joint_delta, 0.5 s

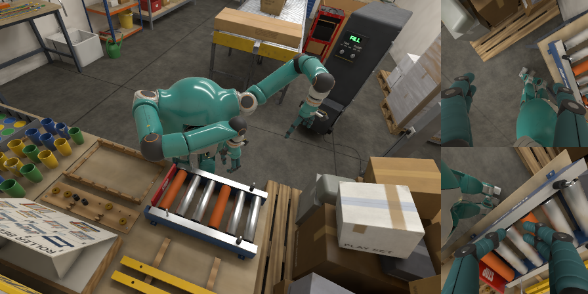R joints 112 21 -66 101 -79 96 -100, 312 99 193, 1 -1 -100, 90 43 0, 27, tips 0 -23 145, 12 22 147, -12 22 146. L joints 63 133 -28 117 -47 99 -43, 253 418 337, 0 0 -100, 45 -89 0, 126, tips 0 75 145, 12 -74 147, -12 -74 147. Torso joints 468. Base. Camera 841 -137 930, -64 23 -73, 20 97 12

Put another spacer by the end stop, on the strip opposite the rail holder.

R500499499497500500499501t500500500i500500500m500500500 L500499499499499500499500 B461434501
